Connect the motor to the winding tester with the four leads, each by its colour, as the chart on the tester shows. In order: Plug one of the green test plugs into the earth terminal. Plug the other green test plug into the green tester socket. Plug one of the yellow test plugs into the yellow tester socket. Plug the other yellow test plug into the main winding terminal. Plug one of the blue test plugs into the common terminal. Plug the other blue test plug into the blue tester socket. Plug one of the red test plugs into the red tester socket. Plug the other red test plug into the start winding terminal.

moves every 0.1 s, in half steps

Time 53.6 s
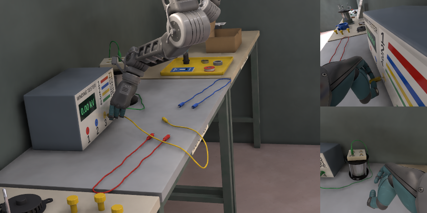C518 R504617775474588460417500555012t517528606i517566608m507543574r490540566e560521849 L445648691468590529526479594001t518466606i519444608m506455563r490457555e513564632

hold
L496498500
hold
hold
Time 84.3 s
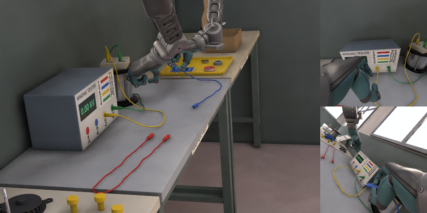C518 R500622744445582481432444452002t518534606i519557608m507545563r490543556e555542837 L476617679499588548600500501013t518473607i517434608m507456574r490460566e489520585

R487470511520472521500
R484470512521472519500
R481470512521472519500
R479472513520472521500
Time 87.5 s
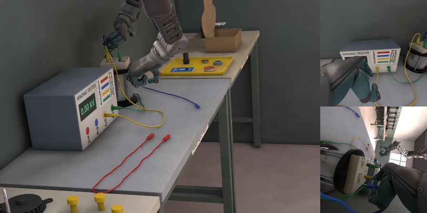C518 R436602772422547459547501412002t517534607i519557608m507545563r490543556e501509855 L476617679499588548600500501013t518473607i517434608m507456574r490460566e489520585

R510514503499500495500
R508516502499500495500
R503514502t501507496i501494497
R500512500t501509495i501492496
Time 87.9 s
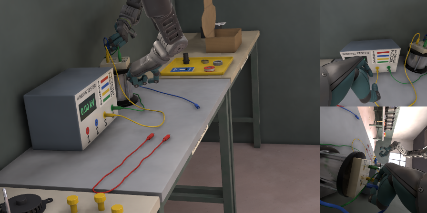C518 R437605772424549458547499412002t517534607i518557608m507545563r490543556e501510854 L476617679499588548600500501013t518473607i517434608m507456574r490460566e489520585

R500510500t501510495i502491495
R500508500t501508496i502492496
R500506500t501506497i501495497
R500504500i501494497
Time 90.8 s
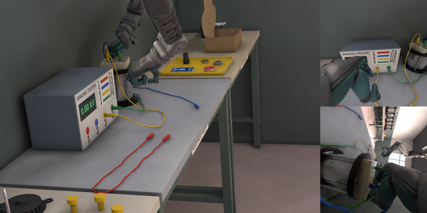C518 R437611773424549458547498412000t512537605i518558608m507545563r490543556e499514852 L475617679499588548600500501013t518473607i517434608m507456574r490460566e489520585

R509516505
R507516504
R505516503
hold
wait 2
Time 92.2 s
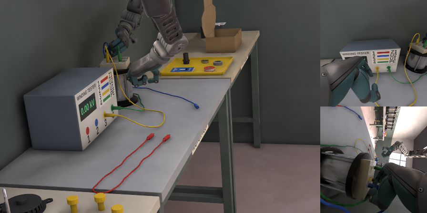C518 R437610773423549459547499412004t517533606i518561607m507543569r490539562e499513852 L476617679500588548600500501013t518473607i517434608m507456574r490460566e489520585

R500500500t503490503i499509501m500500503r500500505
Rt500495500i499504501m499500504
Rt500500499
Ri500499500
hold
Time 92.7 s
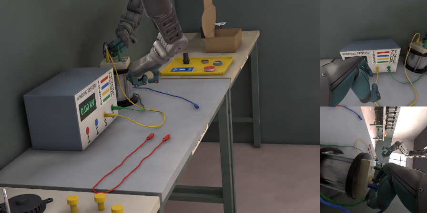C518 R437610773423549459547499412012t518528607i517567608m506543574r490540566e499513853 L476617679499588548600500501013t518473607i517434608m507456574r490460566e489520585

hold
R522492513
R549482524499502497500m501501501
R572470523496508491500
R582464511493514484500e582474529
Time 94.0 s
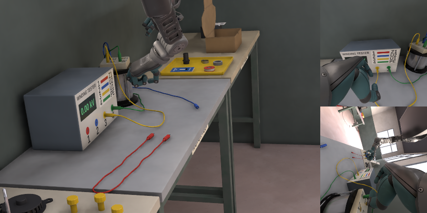C518 R478594774436572474506470405012t518528607i517566608m506544575r490540566e542500860 L475617679500588548600500501013t518473607i517434608m507456574r490460566e489520585

R559504495487526471500
R554510494487526471500
R551514495487526471500
R549518496487526471500
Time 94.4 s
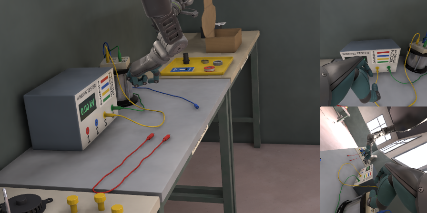C518 R490596773447582478482463409012t518528607i517566608m506544575r490540566e549498859 L476617679500588548600500501013t518473607i517434608m507456574r490460566e489520585

R546522497487526471500
R543524497487526471500
R540526498487526471500e498508499
R542528499487528471500e494512499
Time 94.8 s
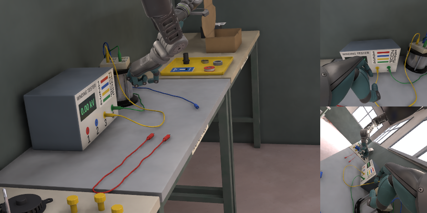C518 R500601773460589478458460418012t518528607i517566608m506544575r490540566e550499858 L475617679499588548600500501013t518473607i517434608m507456574r490460566e489520585

R540532498487528471500e491516499
R539534497487526471500e492518498
R537536496487526471500e498524496
R539538497488528470500
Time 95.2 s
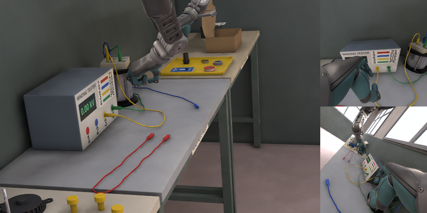C518 R508607772473593476437464432012t518528607i517566608m506544575r490540566e548503858 L475617679499588548600500501013t518473607i517434608m507456574r490460566e489520585

R540540498486528469500
R535536500487526471500
R538538499487526471500
R536538498487526471500
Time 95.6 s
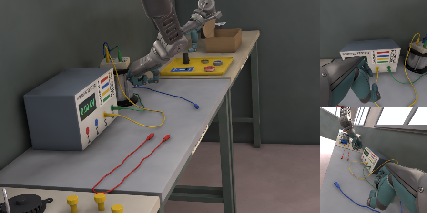C518 R515614771486595471420472447012t518528607i517566608m506544575r490540566e547508858 L475617679499588548600500501013t518473607i517434608m507456574r490460566e489520585

R538538499488526470500
R536536498488526470500
R538538499487526471500
R535538500488526472500e500526493
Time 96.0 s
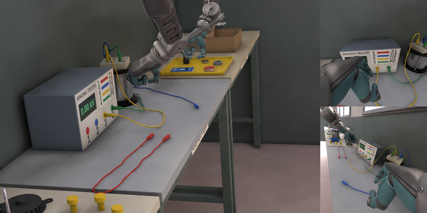C518 R524623770500593462406487467012t518528607i517566608m506544575r490540566e545514856 L476617679499588548600500501013t518473607i517434608m507456574r490460566e489520585

R534534501489524475500
R528528500490522478500
R518518501494514487500
hold
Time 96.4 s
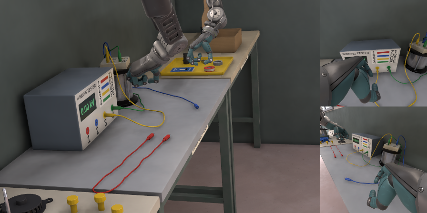C518 R529628770508589455402499482012t518528607i517566608m506544575r490540566e545518855 L476617679499588548600500501013t518473607i517434608m507456574r490460566e489520585

R502500501501500498500
R500500500
hold
hold
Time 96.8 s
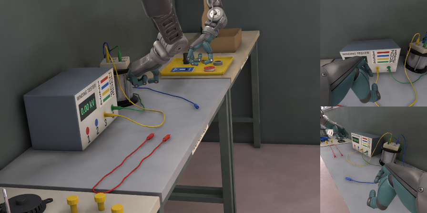C518 R530628770508589455402500482012t518528607i517566608m506544575r490540566e545518855 L476617679499588548600500501013t518473607i517434608m507456574r490460566e489520585

B501504500
B501516500
B500532500
B500547500
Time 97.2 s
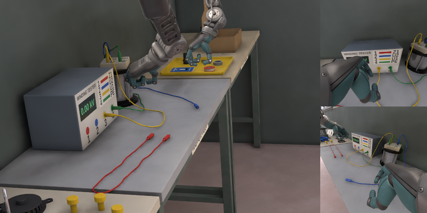C518 R528628766508589455402500482012t518528607i517566608m506544575r490540566e543518850 L474617674499588548600500501013t518473607i517434608m507456574r490460566e488520580

B500557500
B500559500
B501554500
B501542500
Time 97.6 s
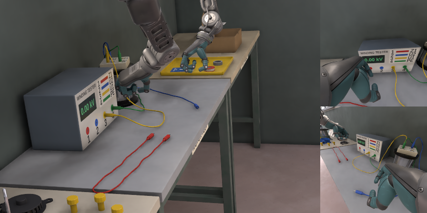C518 R521629742508589455402500482012t518528607i517566608m506544575r490540566e537518828 L467617651499588547600500501013t518473607i517434608m507456574r490460566e481520558

B500526500
hold
hold
hold
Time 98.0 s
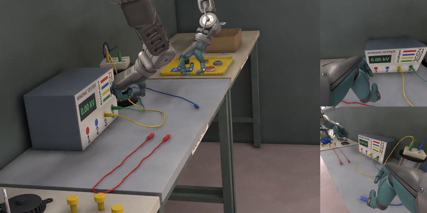C518 R519628737508589455402500482012t518528607i517566608m506544575r490540566e535518822 L465617645500588548600500501013t518473607i517434608m507456574r490460566e479520552

hold
hold
hold
hold
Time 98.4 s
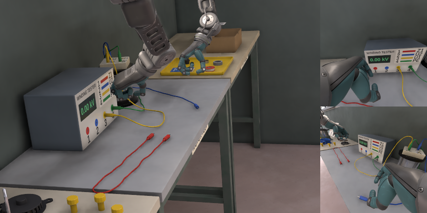C518 R519628737508589455402500482012t518528607i517566608m506544575r490540566e535518822 L465617645499588548600500501013t518473607i517434608m507456574r490460566e479520552

hold
R501536498496500500500
R499572497494500499500
R497590494494500499500
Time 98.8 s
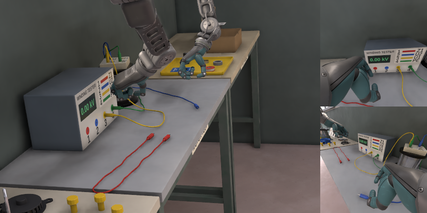C518 R520635737509588453402500482012t518528607i517566608m506544575r490540566e533524820 L465617646499588548600500501013t518473607i517434608m507456574r490460566e479520552

R497578494
R499550497
hold
hold
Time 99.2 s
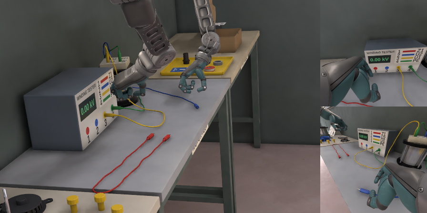C518 R519646736509587452402500482012t518528607i517566608m506544575r490540566e530533816 L465617645499588548600500501013t518473607i517434608m507456574r490460566e479520552

hold
hold
R499522481
R498542464500498500500
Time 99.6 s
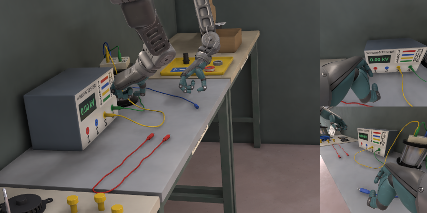C518 R519647735509587452402500482012t518528607i517566608m506544575r490540566e529534815 L465617646499588548600500501013t518473607i517434608m507456574r490460566e479520552

R496550459
R497544473
R502538489
R500534496
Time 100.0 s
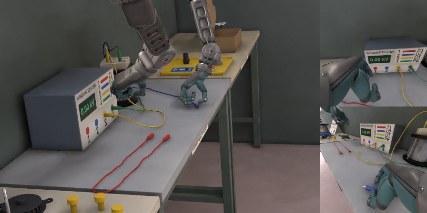C518 R519656729509587452402500481012t518528607i517566608m506544575r490540566e527543809 L465617645499588548600500501013t518473607i517434608m507456574r490460566e479520552

R500520500e488516489
R499508502
hold
Rt499505501i500496501
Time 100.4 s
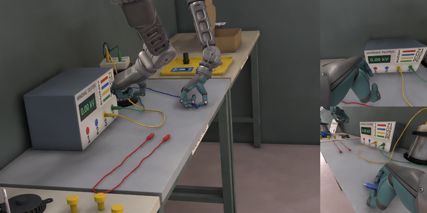C518 R519658729509587452402500481012t518528606i518566607m506544575r490540566e526545808 L465617645499588548600500501013t518473607i517434608m507456574r490460566e479520552

hold
Rt499504500
Rt499503500i500495500
Ri500495500
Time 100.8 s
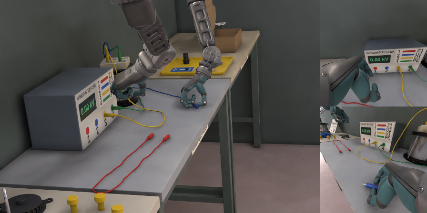C518 R519658729509587452402500481006t518532606i518563608m506544575r490540566e526545808 L465617645499588548600500501013t518473607i517434608m507456574r490460566e479520552

hold
Rt499502500i500495500
Rt499503500
Rt499499500i500500501
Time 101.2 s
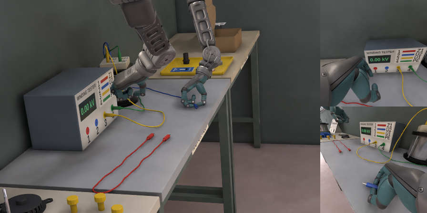C518 R519658729509587452402500481003t518534607i518558608m506544574r490540566e526545808 L465617645499588548600500501013t518473607i517434608m507456574r490460566e479520552

Rt499501499i500498499m500500499r500500499
Rt500504497i501496497m500500497r500500497
Rt500506497i501495497
R502504501i501495498m500500497r500500497
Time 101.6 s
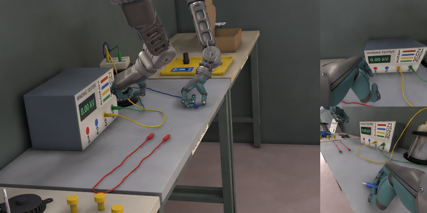C518 R519659729509587452402500481002t519534605i519558606m506544572r490540563e526545808 L465617645499588548600500501013t518473607i517434608m507456574r490460566e479520552

Rt500506498i501494498m500500497r500500497
Rm500500497
Rm500500497r500500497
hold
Rm500500497r500501497
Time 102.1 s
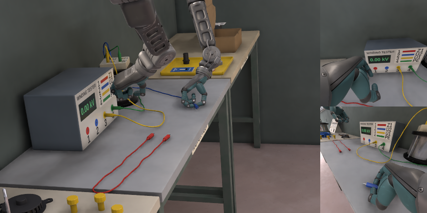C518 R519659729509587452402500481001t519535605i519557606m506544568r490540559e526545808 L465617645499588548600500501013t518473607i517434608m507456574r490460566e479520552

R500492500t500509496i501491496m500500497
R500472500t500510496
R500450500i502491496m500501497r500501499
R501436503t501506498i501495498r500501499
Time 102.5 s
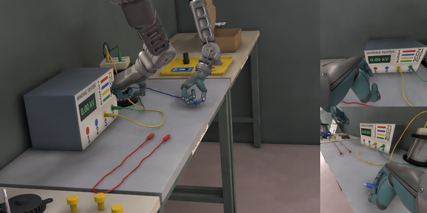C518 R519655729509587452402500481000t518535606i519557607m506544565r490541557e527541810 L465617645499588548600500501013t518473607i517434608m507456574r490460566e479520552

R500426500t501504498
R500416500r500501499
R501416498
R500428500
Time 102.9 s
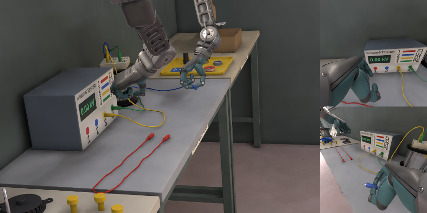C518 R519638729509588453402500481002t518534606i519557608m506545563r490543556e531530817 L465617645500588548600500501013t518473607i517434608m507456574r490460566e479520552

R498452499t500506497i501494497
R498476499t500505498i500495498
Ri501495498
hold
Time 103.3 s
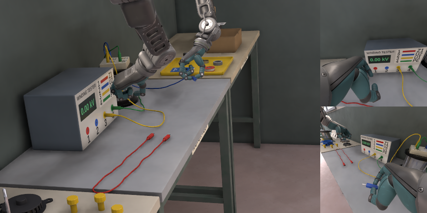C518 R519631729509587452402500481002t518535606i518557608m506545563r490543556e533525819 L465617645499588548600500501013t518473607i517434608m507456574r490460566e479520552

hold
hold
hold
R502502501
hold
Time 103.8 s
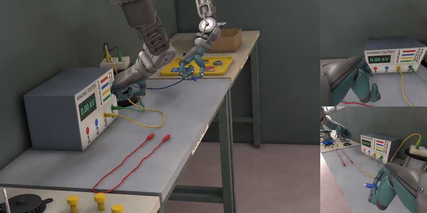C518 R519631729509587452402500481002t518535606i519557608m506545563r490543556e533525819 L465617645499588548600500501013t518473607i517434608m507456574r490460566e479520552

hold
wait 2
B500504500
B500516500
B500531500
